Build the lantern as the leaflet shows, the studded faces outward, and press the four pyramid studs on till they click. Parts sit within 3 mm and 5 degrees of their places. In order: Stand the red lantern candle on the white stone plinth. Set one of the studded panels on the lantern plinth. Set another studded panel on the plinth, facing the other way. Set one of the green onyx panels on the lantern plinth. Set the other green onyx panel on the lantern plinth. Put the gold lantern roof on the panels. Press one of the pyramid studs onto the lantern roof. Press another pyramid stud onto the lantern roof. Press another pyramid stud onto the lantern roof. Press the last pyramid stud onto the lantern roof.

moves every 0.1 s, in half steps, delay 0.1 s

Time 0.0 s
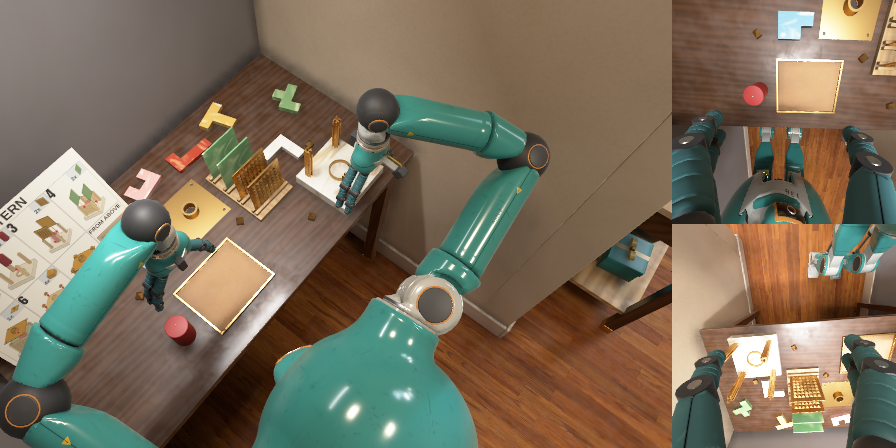C565 R521734379500600499437499423126t500425646i512574647m488574647e590702374 L429742330500600501563499578126t500575645i512426647m488426647e397698264

hold
B496499500
B485495500
B470491501
B457487502
B449484502
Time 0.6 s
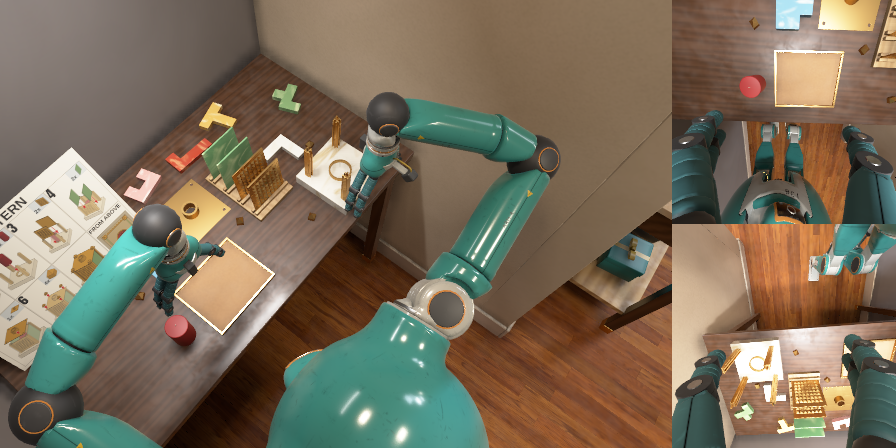C565 R531734375500600499437500422126t500425646i512574647m488574647e601702370 L440743325500600501563499578126t500575645i512426647m488426647e408698259

B446482502
B448483501
B455486501
B465489501
B479493501
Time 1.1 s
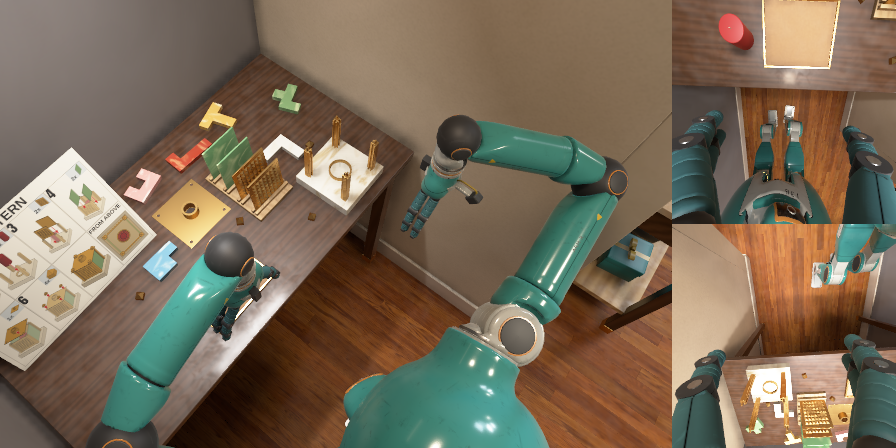C565 R558734365500600499437499422126t500425646i512574647m488574647e626702361 L466742314500600501562499578126t500575645i512426647m488426647e433698249

hold
hold
hold
hold
hold
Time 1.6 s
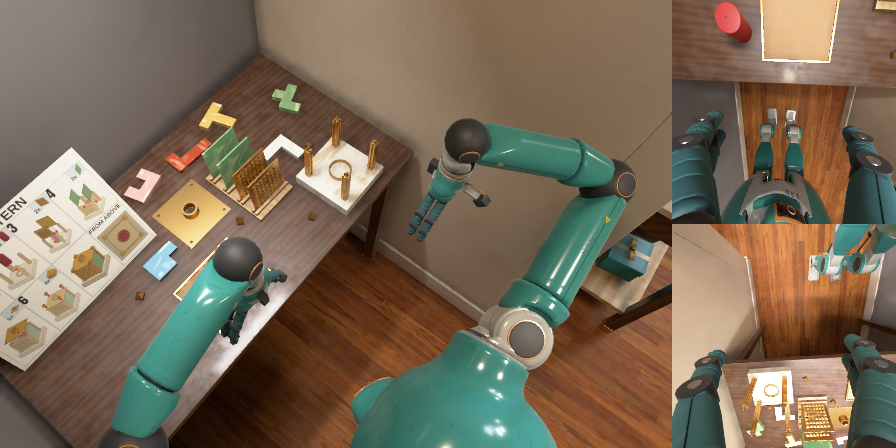C565 R558734365500600499437499422126t500425646i512574647m488574647e627702360 L466742314500600501562499578126t500575645i512426647m488426647e435698248

hold
hold
hold
hold
hold
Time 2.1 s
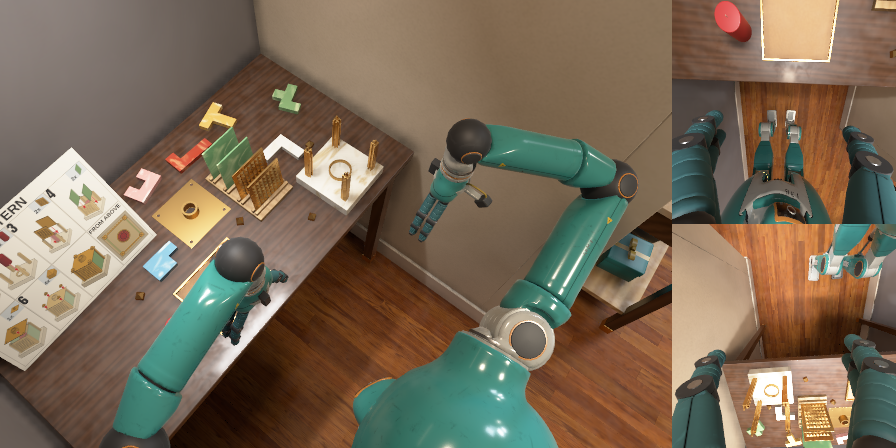C565 R558734364500600499437499422126t500425646i512574647m488574647e627702360 L467742314500600501562499578126t500575645i512426647m488426647e435698248

B496500500
B485500500
B471499500
B459499500
B449498501
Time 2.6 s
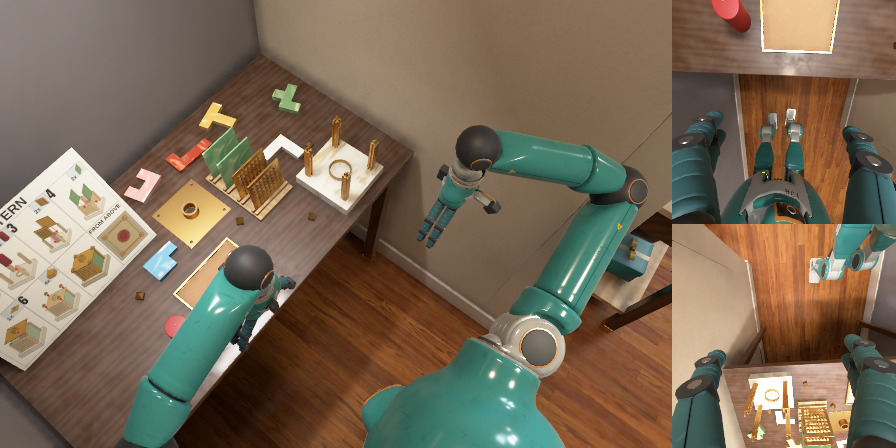C565 R567734358500600499437499422126t500425646i512574647m488574647e636702354 L475742308500600501562499578126t500575645i512426647m488426647e444698241

B442498501
B438498501
B438499500
B442499500
B448498500
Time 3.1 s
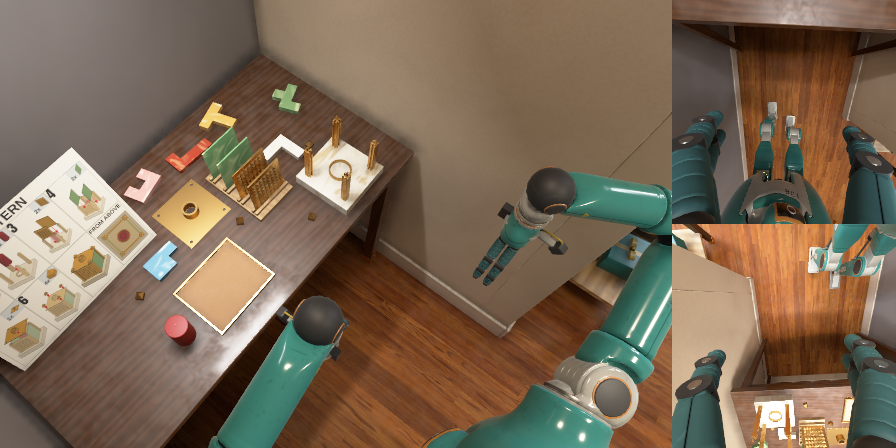C565 R593734338500600499437499422126t500425646i512574647m488574647e662702334 L502742287500600501562499578126t500575645i512426647m488426647e470698222

B457498501
B468499501
B481500500
hold
hold
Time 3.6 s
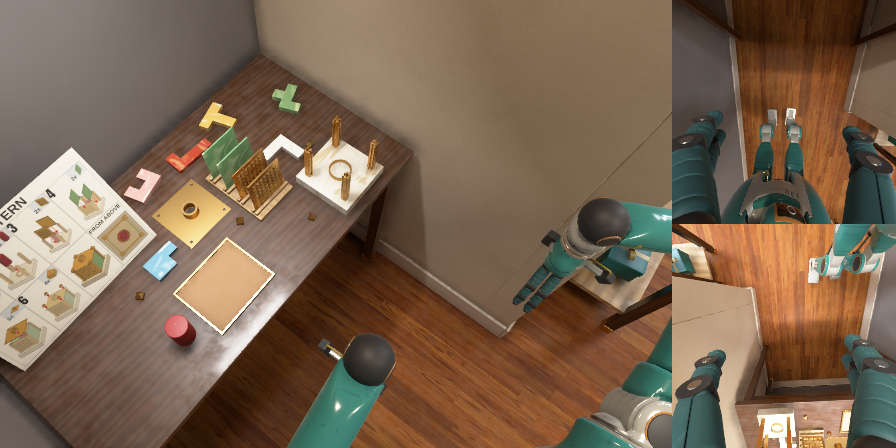C565 R606734329500600499438499422126t500425646i512574647m488574647e674702325 L514742278500600501562499578126t500575645i512426647m488426647e482698212

hold
hold
hold
hold
hold
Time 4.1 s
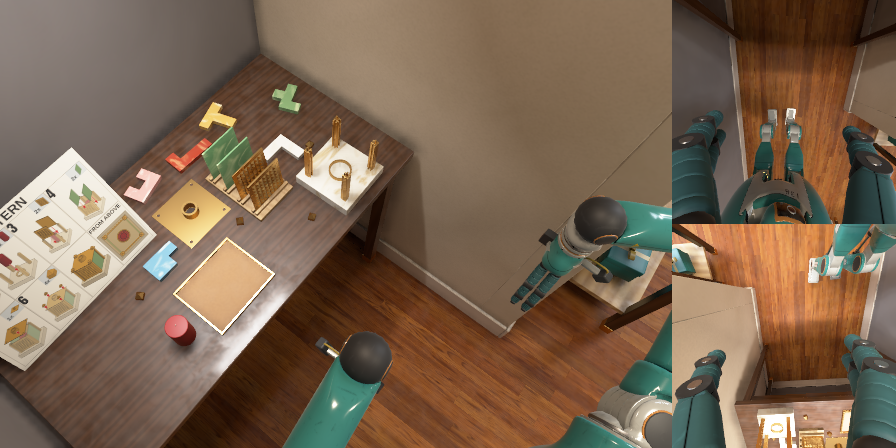C565 R605734329500600499438499422126t500425646i512574647m488574647e674702326 L513742279500600501562499578126t500575645i512426647m488426647e482698213

hold
hold
hold
hold
R500506500496502501500
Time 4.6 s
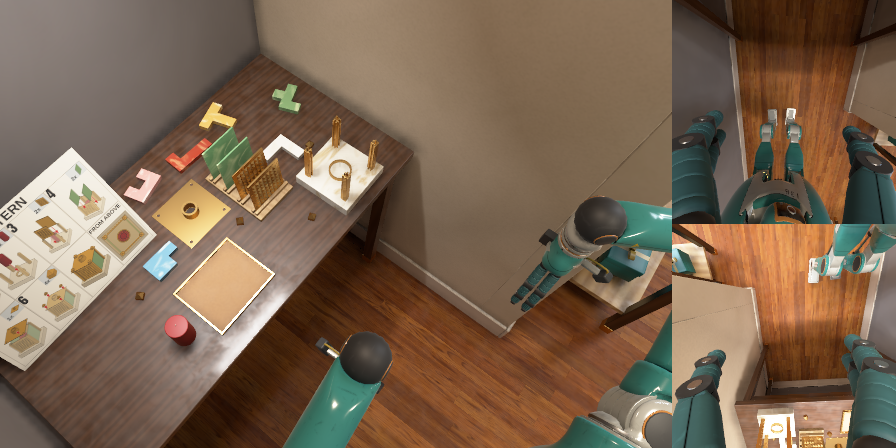C565 R605734329500600499438499422126t500425646i512574647m488574647e674702326 L513742279500600501562499578126t500575645i512426647m488426647e482698213

R501512497493506504500
R501518497489508506500
R503526497486512509500
R503532495481516512500
R503538495477520514500
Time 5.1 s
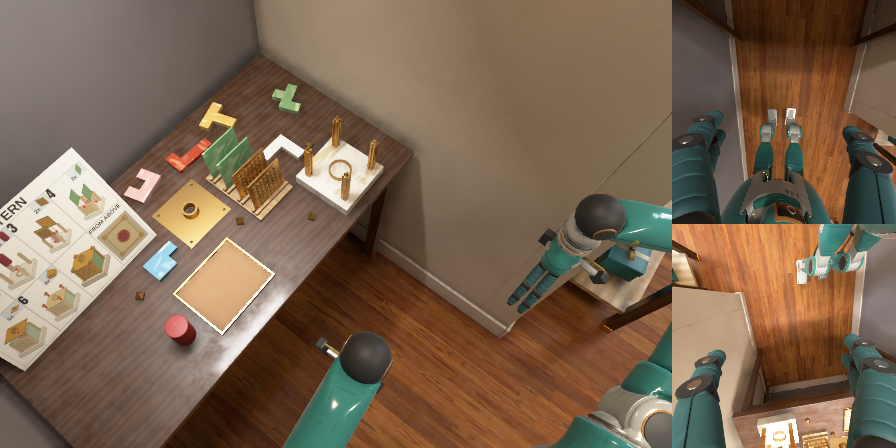C565 R605740328492599488431486429126t500425646i512574647m488574647e679704322 L513742279500600501562499578126t500575645i512426647m488426647e482698213

R503542495474524517500e536520476
R501544496471530522500e541528472
R501546496468534525500
R501548497467540527500
R503550501465546528500
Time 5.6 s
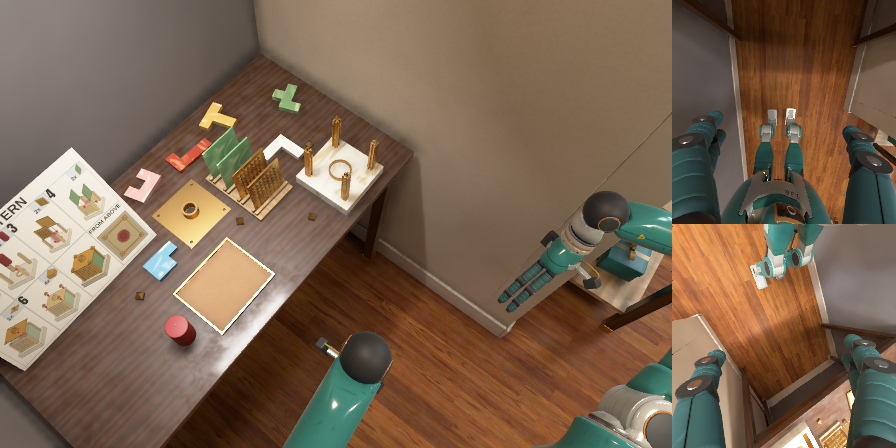C565 R604752327466588468421454460126t500425646i512574647m488574647e690710314 L513742279500600501562499578126t500575645i512426647m488426647e482698213

R502548508464552531500
R505550515462560533500
R509554522462566533500
R517558528462570531500
R527564533463574529500e541544420
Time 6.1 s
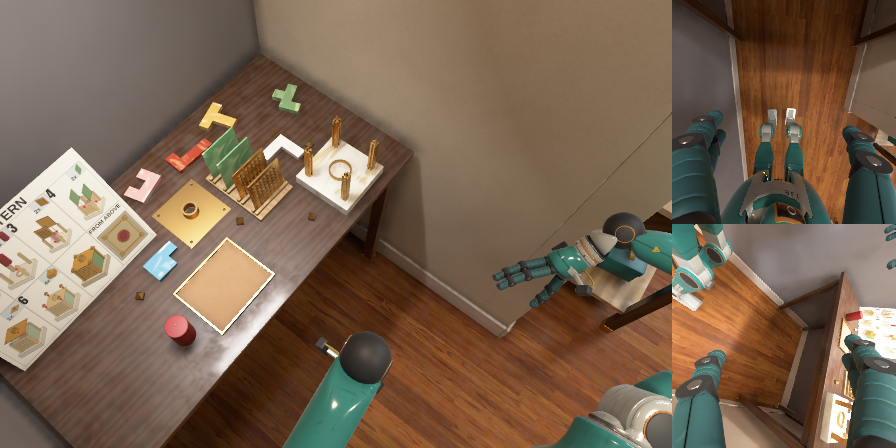C565 R605766332424559473435428526126t500425646i512574647m488574647e703722297 L513742279500600501562499578126t500575645i512426647m488426647e482698213

R537572536462580527500e537542413
R549582535462584525500e528544411
R561594527461584521500e521546409
R572608515457586516500e516544405
R575618497456584512500e508542407
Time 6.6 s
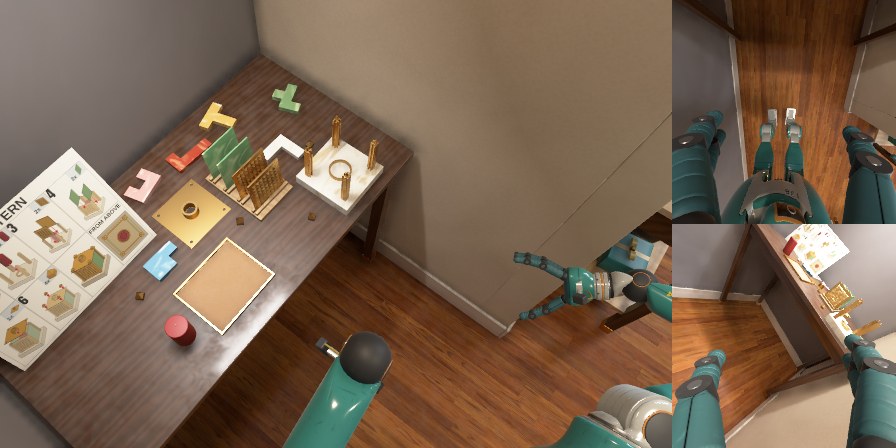C565 R619790340411539523496442581126t500425646i512574647m488574647e710734272 L513742279500600501562499578126t500575645i512426647m488426647e482698213

R576628476454580508500
R576634455453578503500
R568636432449574499500
R555634409449566499500
R540626390449560498500
